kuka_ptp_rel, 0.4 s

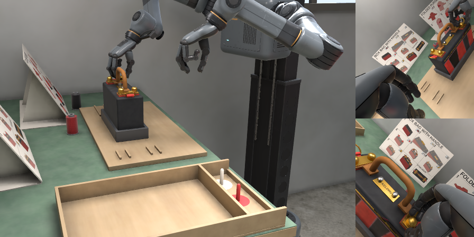R joints 106 64 -116 115 59 -50 93, 620 -138 195, -2 0 -100, 100 -8 -2, 22, tips 16 28 123, 25 66 125, 6 66 124, -13 41 66. L joints 38 63 -14 109 76 -82 4, 599 266 289, -1 1 -100, -82 57 1, 22, tips 17 -27 124, 25 -66 125, 6 -66 125, -13 -41 66. Torso joints 701. Base. Camera 1334 1163 519, -57 -76 -32, -80 60 1

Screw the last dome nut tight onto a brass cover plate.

R: PTP_REL {A1 -0.61, A2 0.11, A3 -0.07, A4 -0.02, A5 -1.48, A6 0.24, A7 1.32}
R: GRIP(12.5)
R: SET_thumb({thumb_x 0.4, thumb_y 4.1, thumb_z 0.5})
R: SET_index({index_x 0.0, index_y -5.9, index_z -0.2})
R: SET_middle({middle_x 0.0, middle_y -4.7, middle_z 0.6})
R: SET_ring({ring_x 0.1, ring_y -1.0, ring_z 0.1})
L: PTP_REL {A1 0.04, A2 -0.01, A3 -0.04, A4 0.05, A5 -0.04, A6 -0.02, A7 0.07}
L: GRIP(22.6)
